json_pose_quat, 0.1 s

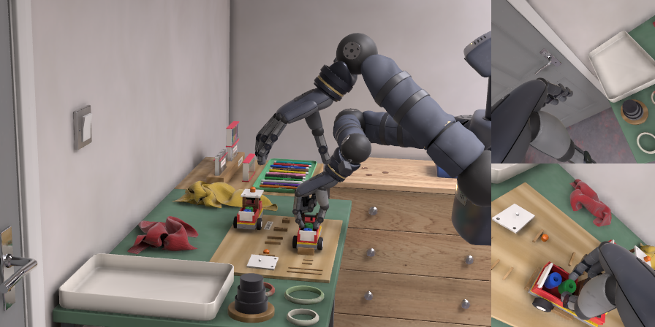R 475 -71 923, 0 0 -100, 99 -13 0, 9, tips 15 31 124, 15 65 125, 6 44 66, -10 41 59, -22 41 53. L 520 390 1200, 0 0 -100, -100 0 0, 96, tips 15 12 123, 21 -106 124, 4 -106 125, -13 -107 122, -28 -104 102. Camera 533 1865 1550, 5 -97 -24, -100 -6 2
{"right": {"position": [0.475, -0.071, 0.923], "rotation": [0.000, 0.752, 0.659, 0.003], "gripper": 0.009, "thumb": [0.015, 0.031, 0.124], "index": [0.015, 0.065, 0.125], "middle": [0.006, 0.044, 0.066], "ring": [-0.010, 0.041, 0.059], "little": [-0.022, 0.041, 0.053]}, "left": {"position": [0.520, 0.390, 1.200], "rotation": [0.000, 0.707, -0.707, 0.000], "gripper": 0.096, "thumb": [0.015, 0.012, 0.123], "index": [0.021, -0.106, 0.124], "middle": [0.004, -0.106, 0.125], "ring": [-0.013, -0.107, 0.122], "little": [-0.028, -0.104, 0.102]}}

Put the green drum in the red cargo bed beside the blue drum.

{"right": {"position": [0.475, -0.071, 0.924], "gripper": 0.019, "thumb": [0.015, 0.023, 0.124], "index": [0.014, 0.069, 0.125], "middle": [0.006, 0.043, 0.072], "ring": [-0.010, 0.041, 0.062], "little": [-0.022, 0.039, 0.056]}}
